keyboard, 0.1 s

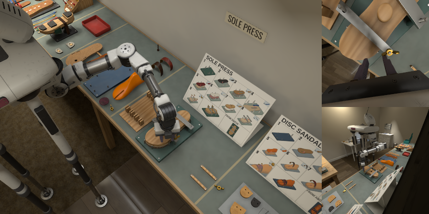R 17 1103 627, 1 100 1, 99 -1 13, 40. Base. Camera 2043, -1 80 59, 100 1 0

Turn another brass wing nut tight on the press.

> d8 w8 q3 x1
